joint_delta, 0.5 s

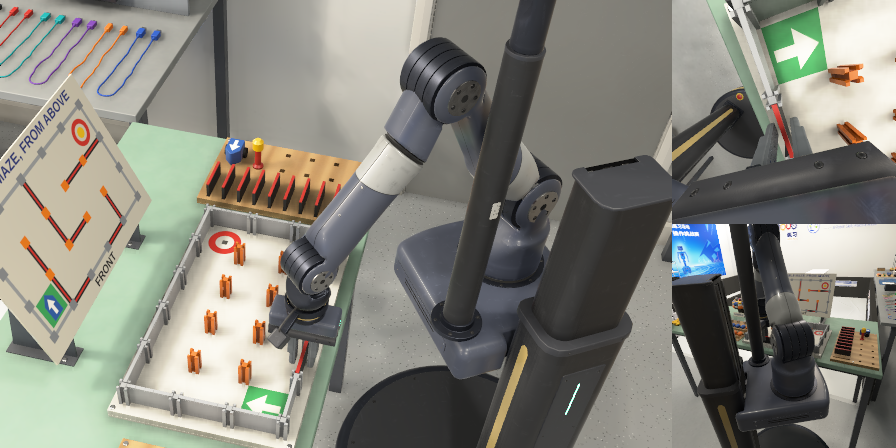R joints -102 43 95 0 42 -45, -29 423 40, 0 1 -100, 53 85 1, 20. Torso joints 507. Base. Camera -840 743 1168, 67 -30 -68, -35 -94 7

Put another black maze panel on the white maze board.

R509447505501547491500 B500500500
